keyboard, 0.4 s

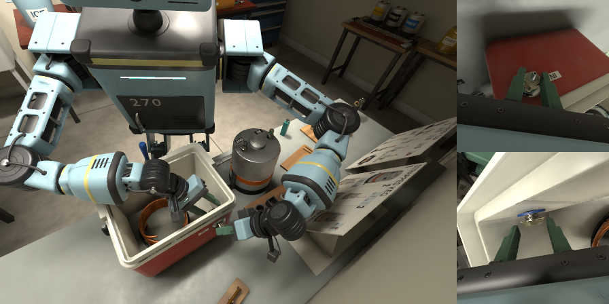R -19 639 315, 66 75 -2, -69 59 -42, 45. L 25 643 249, -67 72 16, -70 -54 -47, 25. Base. Camera 1542, 4 76 65, 100 -6 0

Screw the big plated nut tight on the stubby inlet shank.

R> r1 k8 q1 j12 L> r1 s1 i19 e1 l29 x25
